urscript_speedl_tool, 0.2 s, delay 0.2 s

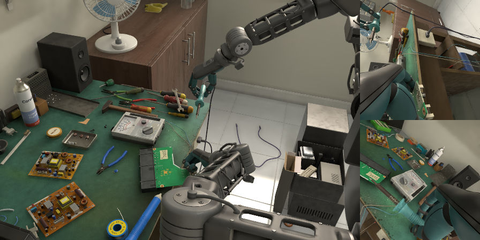R 90 647 992, 0 100 5, -100 0 2, 10, tips 17 37 122, 20 63 125, 4 62 125, -13 60 121. L 35 770 709, -63 77 -10, 16 0 -99, 34, tips 14 -12 124, 15 -80 125, 6 -44 73, -10 -40 65. Base. Camera 1538, 1 61 79, 100 -2 0

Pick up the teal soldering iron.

speedl(in_tool([0.000, 0.000, 0.000, 0.00, 0.00, 0.00]), a=5) # right
rq_move(255) # right
set_thumb([0.000, 0.000, 0.000]) # right
set_index([0.000, 0.000, 0.000]) # right
set_middle([0.000, 0.000, 0.000]) # right
set_ring([0.000, 0.000, 0.000]) # right
speedl(in_tool([-0.001, -0.038, 0.022, -0.21, 0.00, -0.24]), a=5) # left
rq_move(168) # left
set_thumb([0.005, 0.006, 0.001]) # left
set_index([0.000, 0.000, 0.000]) # left
set_middle([0.000, 0.000, 0.005]) # left
set_ring([0.000, 0.000, 0.000]) # left
set_base([0.000, 0.000, 0.00])
